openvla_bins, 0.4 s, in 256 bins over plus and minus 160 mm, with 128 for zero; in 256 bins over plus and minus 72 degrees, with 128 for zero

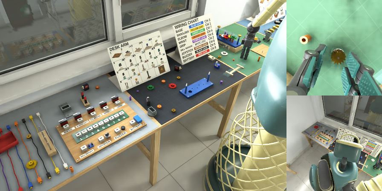R 798 -319 1844, 0 75 66, -40 60 -69, 40. Base. Camera 1017, 0 -75 -66

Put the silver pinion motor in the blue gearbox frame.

128 130 129 128 128 128 39 128 128 128
